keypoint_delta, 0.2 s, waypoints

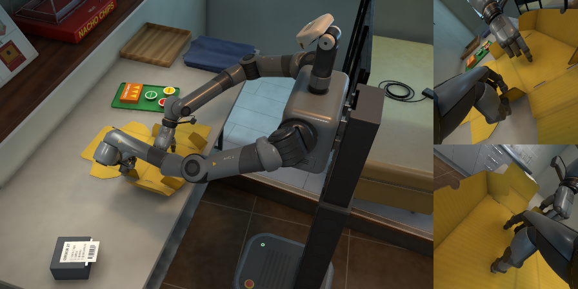R -177 1307 1251, -1 100 -1, -45 -1 -89, 56, tips 17 -4 124, 28 94 125, 6 44 73, -13 40 66. L -317 1282 1151, -1 100 1, -26 1 -96, 0, tips 17 -36 107, 24 -51 109, 6 -46 69, -13 -41 58. Base. Camera 2205, 2 70 71, 100 -2 0

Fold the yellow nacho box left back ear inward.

R502521504499500497502500505t500501500i500501500m500500499r500500500 L512489494489501503488501503t504479487i498520483m500500498r500500500 B500500500
